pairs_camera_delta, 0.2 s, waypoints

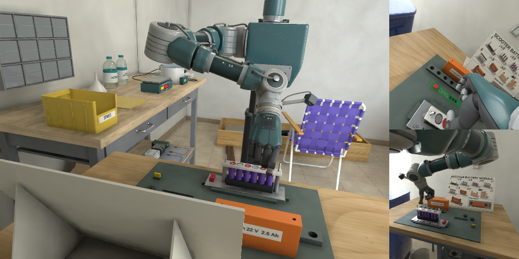R 190 102 670, -1 93 36, -26 34 -90, 34, tips 15 13 109, 15 80 111, 6 43 74, -10 41 66, -21 39 60. Base. Camera 1250, 4 -94 -35

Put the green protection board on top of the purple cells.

position x=+4 y=+3 z=-5 rotation rx=+0.1 ry=+8.7 rz=+5.2 grip=+1 thumb thumb_x=+0 thumb_y=+0 thumb_z=+0 index index_x=+0 index_y=+0 index_z=-1 middle middle_x=+0 middle_y=+0 middle_z=-1 ring ring_x=+0 ring_y=+0 ring_z=-1 little little_x=+0 little_y=+0 little_z=+0 | base forward=+0 left=+0 turn_left=+0.0
